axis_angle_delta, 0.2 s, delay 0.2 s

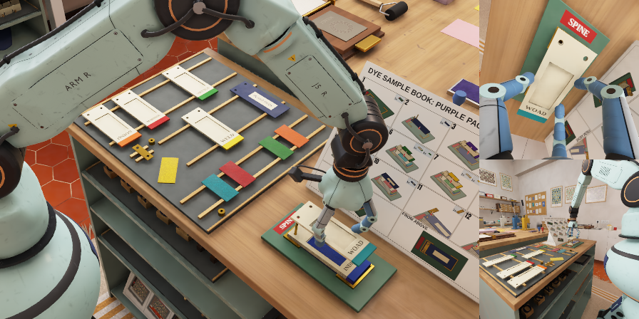R 440 -333 79, 2 0 -100, 100 1 2, 64, tips 0 -51 146, 29 18 146, -30 18 146. Base. Camera -174 -639 880, 53 48 -70, 70 -72 3

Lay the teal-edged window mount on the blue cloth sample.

position: 0.1 0.1 -0.7; rotation: -0.08 -0.01 -1.00 0.5; gripper: 5.0; thumb: 0.0 1.1 -0.1; index: -0.1 -0.8 -0.1; middle: 0.1 -0.7 -0.1
base: 0.0 0.0 0.0
